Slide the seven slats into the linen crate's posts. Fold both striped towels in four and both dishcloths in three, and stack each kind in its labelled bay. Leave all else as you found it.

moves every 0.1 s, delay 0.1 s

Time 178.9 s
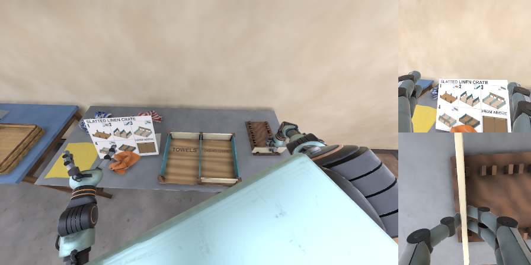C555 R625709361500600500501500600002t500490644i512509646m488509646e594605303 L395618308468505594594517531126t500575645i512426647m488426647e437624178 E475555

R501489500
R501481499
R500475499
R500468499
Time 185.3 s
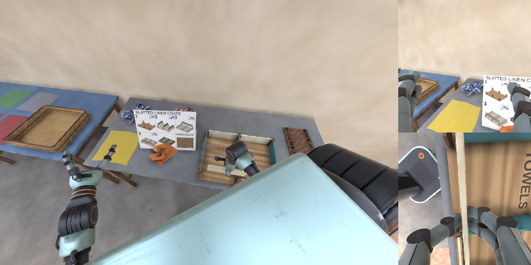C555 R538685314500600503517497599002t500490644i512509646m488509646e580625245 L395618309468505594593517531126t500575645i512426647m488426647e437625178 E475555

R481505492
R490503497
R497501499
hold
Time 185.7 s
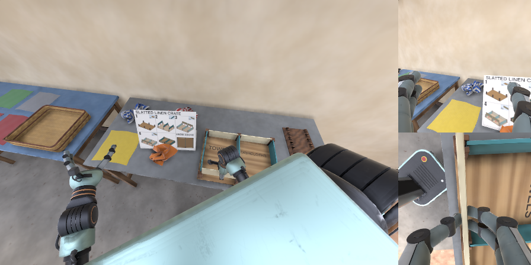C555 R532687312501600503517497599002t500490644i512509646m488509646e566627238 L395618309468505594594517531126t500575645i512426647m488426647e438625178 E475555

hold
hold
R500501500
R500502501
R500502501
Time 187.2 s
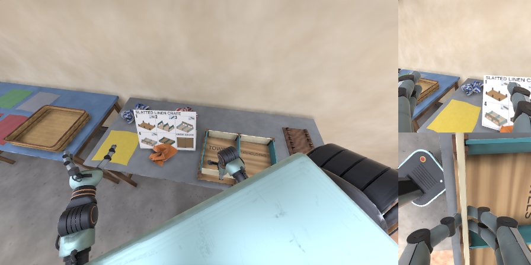C555 R531689312501600504517496599002t500490644i512509646m488509646e565627238 L395618309468505594594517531126t500575645i512426647m488426647e437625178 E475555

R500503499
R500503500
R500503500
R500503500
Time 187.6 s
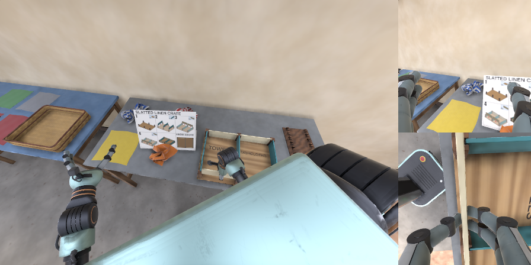C555 R531690312501600504517496599002t500490644i512508646m488508646e565627238 L395618309468505594594517531126t500575645i512426647m488426647e437625178 E475555

R500503499
R500504499
R500503499
hold
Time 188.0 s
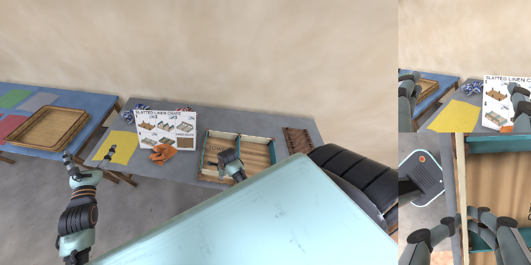C555 R531692312501600504517496599002t500490644i512508646m488508646e565627238 L395618309468505594594517531126t500575645i512426647m488426647e437625178 E475555

R500500500
hold
hold
R501502500
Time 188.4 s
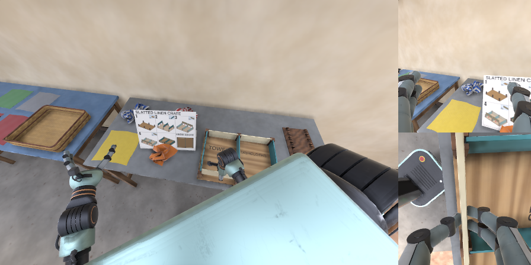C555 R531692312501600504517496599002t500490644i512508646m488508646e565627238 L395618309468505594594517531126t500575645i512426647m488426647e437625178 E475555

R501505500
R500508500
R500509500
R500510500
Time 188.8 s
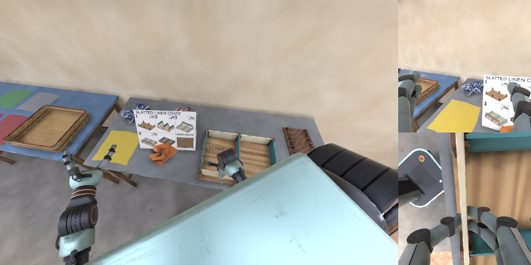C555 R531695312501600504517496599002t500490644i512508646m488508646e565628239 L395618309468505594594517531126t500575645i512426647m488426647e437625178 E475555

R500511499
R500510499
R501509499
R500508500
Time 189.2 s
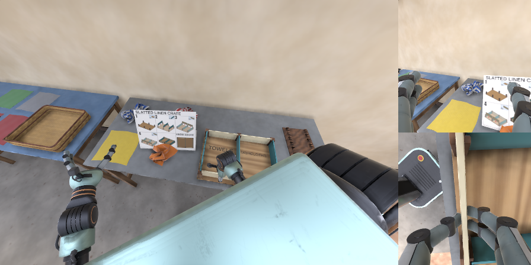C555 R531699312501600504517496599002t500490644i512508646m488508646e565628239 L395618309468505594594517531126t500575645i512426647m488426647e437625178 E475555

R500506500
R500503500
hold
hold
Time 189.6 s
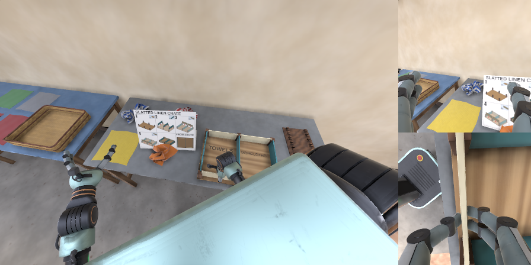C555 R531701312501600504517496599002t500490644i512508646m488508646e564628239 L395618309468505594594517531126t500575645i512426647m488426647e437625178 E475555

hold
R501503499
R501506499
R500508499
R500509500
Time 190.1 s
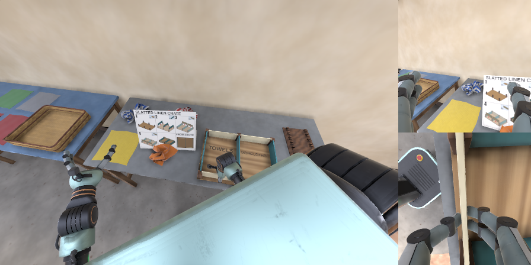C555 R531703312501600504517496599002t500490644i512508646m488508646e564628239 L395618309468505594594517531126t500575645i512426647m488426647e438625178 E475555

R500509500
R501508500
R500506500
R500505500
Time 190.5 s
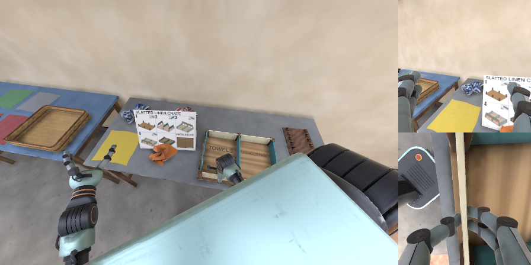C555 R531707312501600504517496599002t500490644i512508646m488508646e564628240 L395618309468505594594517531126t500575645i512426647m488426647e437625178 E475555

R500504499
R500504499
R500504499
R501505500
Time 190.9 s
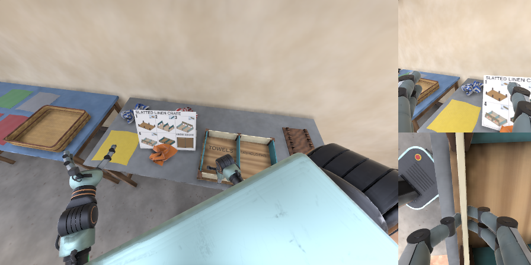C555 R531708312501600504517496599002t500490644i512508646m488508646e563628241 L395618309468505594594517531126t500575645i512426647m488426647e437625178 E475555

hold
hold
hold
R500504499t500513494i500488495m500487494
R500503499t500501500i500499500m500499500
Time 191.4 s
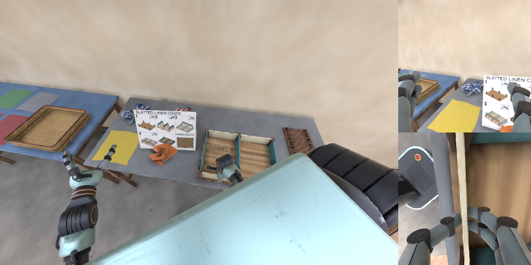C555 R531708312501600504517496599002t500490644i512508646m488508646e564628241 L395618309468505594594517531126t500575645i512426647m488426647e438625178 E475555

R501502499t500499500i500501500m500501500
R501501499t500498500i500503500m500503500
Rt500497500i500504500m500504500
Rt500493500i500508500m500508500
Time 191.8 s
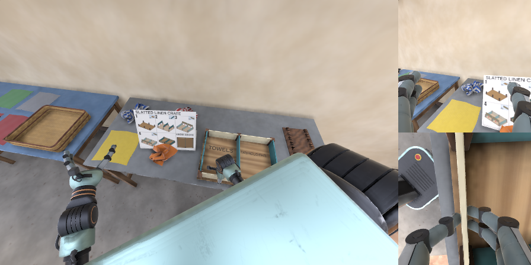C555 R531708312501600504517496599006t500487645i512510646m488510646e564628241 L395618308468505594594517531126t500575645i512426647m488426647e438624178 E475555

Rt500493500
Rt500496500
Rt500498500i500503500m500503500
hold
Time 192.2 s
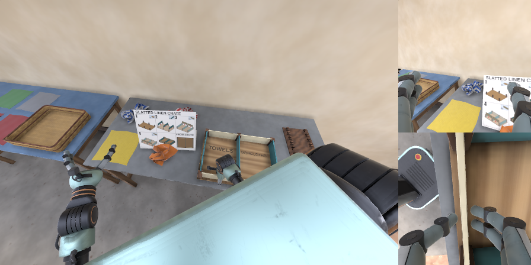C555 R531708312501600504517496599020t500481645i512518646m488518646e564628241 L395618309468505594594517531126t500575645i512426647m488426647e437625178 E475555

hold
hold
R500491500499500500500t500495500i500505500m500505500
R500481500t500488500i500512500m500512500
R500470500499500500500
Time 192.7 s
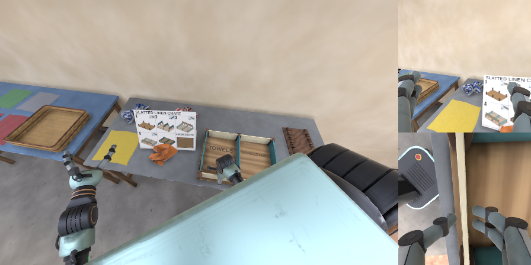C555 R531707312501600503517497599024t500479645i512520646m488520646e564628241 L395618309468505594594517531126t500575645i512426647m488426647e437625178 E475555

R501462500498499500500
R503459504498496500500
R506460508498493500500
R511461514499491500500
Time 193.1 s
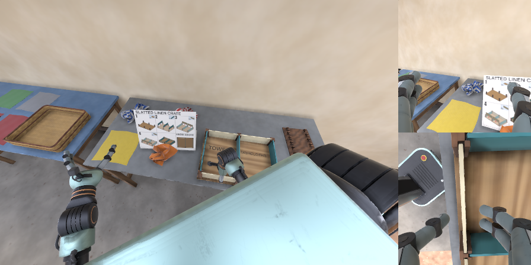C555 R532692313500600501514499599045t500468645i512531646m488531646e567628241 L395618309468504595594517531126t500575645i512426647m488426647e437625178 E475555

R514463519499491500500
R513471518499493500500
R510480513499495500500
R505490507
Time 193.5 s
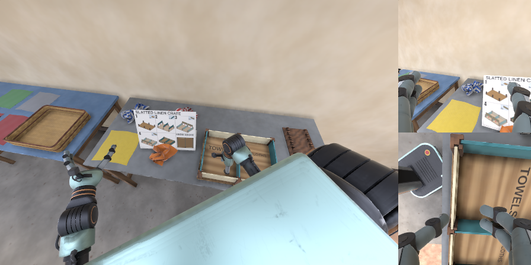C555 R537677319500600500502500600046t500468645i512531646m488531646e577627251 L395618308468505595594517531126t500575645i512426647m488426647e437624178 E475555

hold
hold
R500500499
hold
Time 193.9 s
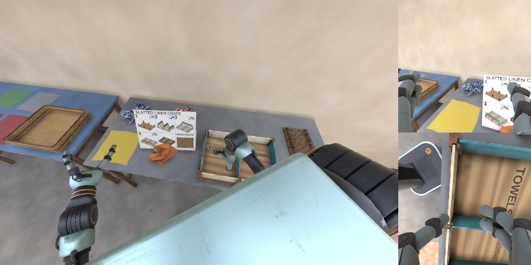C555 R538675321500600500500500600046t500468645i512531646m488531646e580626255 L395618309468505594594517531126t500575645i512426647m488426647e437625178 E475555

hold
hold
R500501500
hold
hold
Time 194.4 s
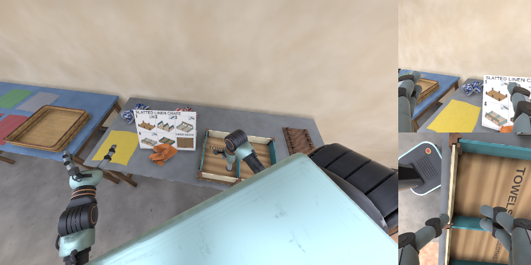C555 R538675321500600500500500600046t500468645i512531646m488531646e580626255 L395618309468505594594517531126t500575645i512426647m488426647e437625178 E475555

hold
R499496503499500503500 L500499500500502499500t500492500i500509500m500509500
R497492507498500505500 L499499501499505498500t500488500i500512500m500512500
R494487512496500508500 L497499503498508496500t500489500i500511500m500511500
R491484516494501511500 L496498504498510494500t500491500i500511500m500511500
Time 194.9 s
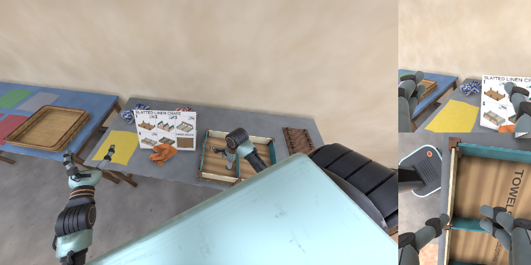C555 R538674322498600499500501600046t500468645i512531646m488531646e583626258 L395618309470505595594516529122t500570646i512431647m488431647e433624177 E475555

R490480519493501513500 L496498504498512493500t500493500i500511500m500511500
R490479519493501513500 L496498504498514493500t500494500i500511500m500511500
R491480519493501513500 L496498504498513494500t500494500i500511500m500511500
R491483516494500512500 L496498503498511495500t500494500i500511500m500511500
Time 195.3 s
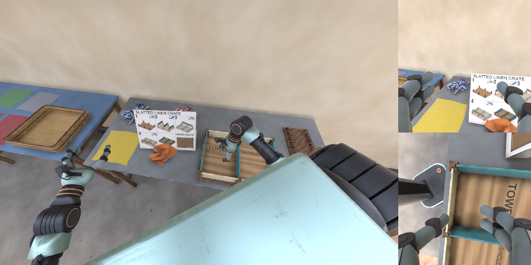C555 R534667329482598491500510600046t500468645i512531646m488531646e591621273 L394617310486510598599508514096t500558646i512446647m488446647e413616174 E475555

R492484514495500511500 L497498503498510495500t500493500i500511500m500511500
R493484513495500510500 L497497503498510495500t500492500i500511500m500511500
R493484514495501510500 L497498503498510494500t500491500i500512500m500512500
R492484515495501511500 L497498503498510494500t500491500i500505500m500505500
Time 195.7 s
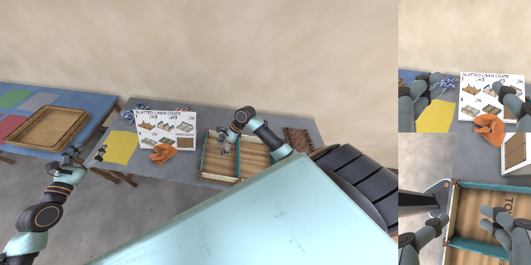C555 R529659336465592482498519598046t500468645i512531646m488531646e595616282 L393617312505514599600500495073t500550646i512460647m488460647e400609176 E475555

R492485515495501511500 L497498503498510495500t500491500i500505500m500505500
R491481517494500512500 L496497504498512494500t500491500
R489477521492500515500 L496497505498515492500t500497499i500504499m500504499
R487475524491501517500 L495497506498517491500t500487497i500512497m500512497
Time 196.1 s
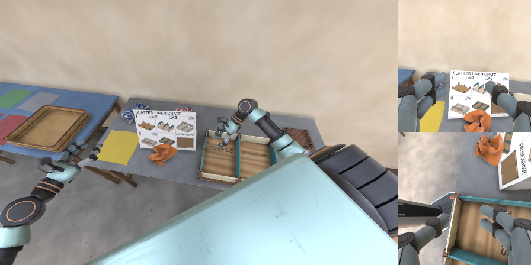C555 R525651343450583475495526596046t500468645i512531646m488531646e594613290 L392616314521516596598491480055t500539646i512467647m488467647e394605179 E475555

R486475525491501517500 L495497507497517491500t500497499i500502499m500502499
R486474525491501517500 L495496507497517491500t500488498i500507499m500507499
R486474524492501517500 L495497506497517491500t500501501i500494501m500494501
R486475523492501517500 L495497506497517492500i500495501m500495501
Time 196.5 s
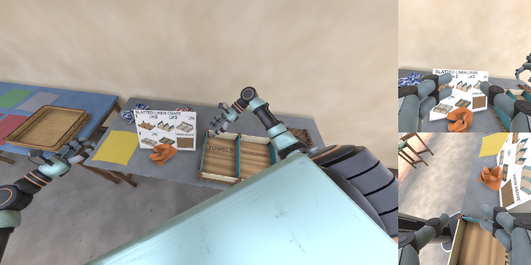C555 R519640353432564465488537592046t500468645i512531646m488531646e588612300 L390615317546515587588478457040t500531644i512474645m488474645e392609191 E475555

R486475523491501517500 L495497506496517492500
R486475524491501517500 L496498507496517491500
R486475524491501517500 L496498507497517491500
R485474523492501517500 L496498506497517492500
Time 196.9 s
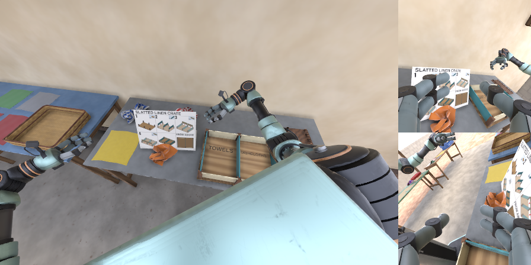C555 R512629363418540459479545587046t500468645i512531646m488531646e578610310 L388614319568511572571465439045t500532645i512469646m488469646e391612210 E475555

R485474522492501517500 L496497506497517492500
R487476521492501516500 L497497505497516492500
R489480518493501514500 L497498505497514494500
R491484514495501511500 L498499504498511495500
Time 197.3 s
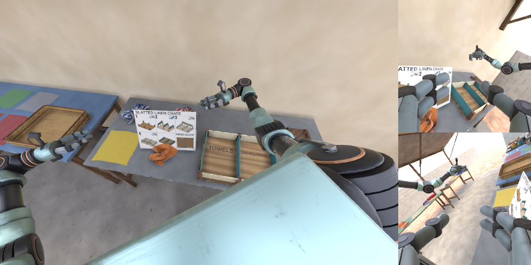C555 R506618373411514457468549581046t500468645i512531646m488531646e567604319 L387613322584504553549455426046t500532645i512469646m488469646e391607232 E475555

R494489509496501507500 L499498502498507497500
R497493504498501504500 L501498500499504498500
hold
R501498499500500500500
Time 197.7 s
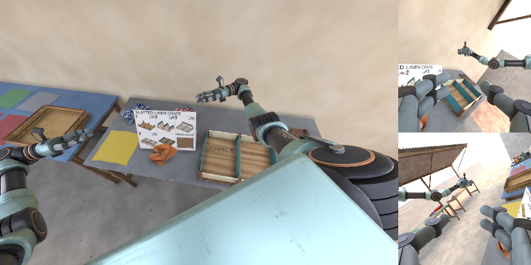C555 R503612378409500457463550578046t500468645i512531646m488531646e561599324 L386612323590500543537450422046t500532645i512469646m488469646e390600243 E475555

hold
R500500499
L500500499
hold
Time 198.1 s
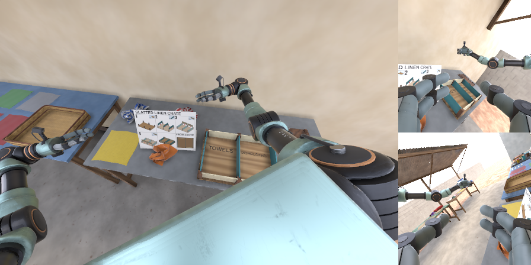C555 R503612378410500457463550578046t500468645i512531646m488531646e561599325 L386612323590500543537450421046t500532645i512469646m488469646e390599244 E475555

R501499498
R501498497
hold
hold
